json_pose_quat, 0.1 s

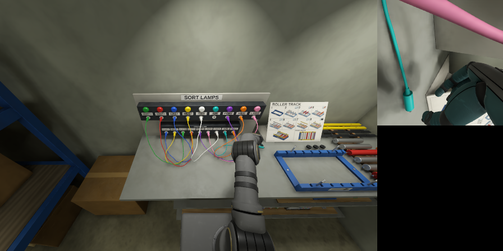R 612 -356 56, -6 -71 -70, 100 -9 0, 17, tips 13 19 104, 13 60 105, 6 36 63. Base. Head 0 42. Camera 24 158 741, 75 0 -66, 0 -100 0
{"arm": {"position": [0.612, -0.356, 0.056], "rotation": [0.260, 0.680, 0.624, -0.285], "gripper": 0.017, "thumb": [0.013, 0.019, 0.104], "index": [0.013, 0.060, 0.105], "middle": [0.006, 0.036, 0.063]}, "base": [0.000, 0.000, 0.000], "head": [0.001, 0.725]}

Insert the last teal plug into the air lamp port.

{"arm": {"position": [0.613, -0.356, 0.056], "rotation": [0.260, 0.679, 0.625, -0.283]}}
